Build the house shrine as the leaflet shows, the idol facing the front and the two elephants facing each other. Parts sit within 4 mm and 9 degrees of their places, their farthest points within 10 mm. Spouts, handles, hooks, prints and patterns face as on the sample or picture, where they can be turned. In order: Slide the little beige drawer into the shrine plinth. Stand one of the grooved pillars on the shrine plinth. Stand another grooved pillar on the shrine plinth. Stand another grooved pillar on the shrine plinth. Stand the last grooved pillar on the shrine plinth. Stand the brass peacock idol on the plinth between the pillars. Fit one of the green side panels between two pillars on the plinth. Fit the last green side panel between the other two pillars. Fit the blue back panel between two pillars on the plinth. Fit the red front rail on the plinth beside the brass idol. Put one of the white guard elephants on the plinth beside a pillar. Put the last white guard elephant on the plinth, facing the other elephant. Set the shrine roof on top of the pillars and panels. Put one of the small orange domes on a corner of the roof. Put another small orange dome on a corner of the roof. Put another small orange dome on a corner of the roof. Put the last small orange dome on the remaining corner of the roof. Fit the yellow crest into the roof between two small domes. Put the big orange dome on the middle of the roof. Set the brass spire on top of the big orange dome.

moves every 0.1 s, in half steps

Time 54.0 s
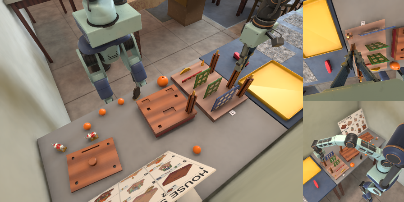C554 R589624379501600500416501446008e513521411

hold
hold
R500486500
R500468500
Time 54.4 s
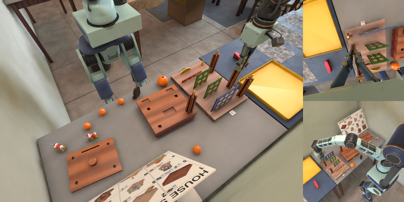C554 R589623379501600500416501446008e513520411

R500446500
R500430500
R498414498
R491406498
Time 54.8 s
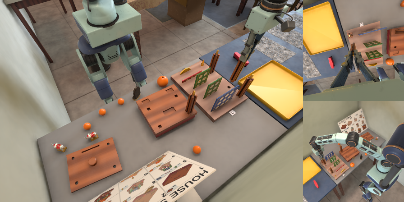C554 R589608379501600500416501446008e510515412

R476412491
R456428483500502500500
R432454475
R414476469500502502500
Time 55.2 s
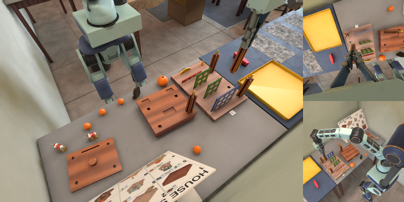C554 R580593376502600500416501447008e501504413

R405496464500502502500
R405506464
R403510465500502502500
R403510465500504502500
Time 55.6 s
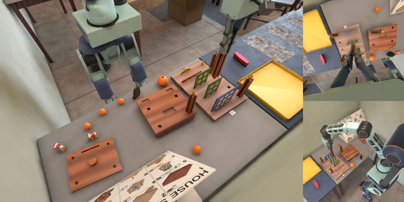C554 R561593369502600500415501447008e488493413

R404512462
R404512460500502502500
R408512458500502502500
R411514453
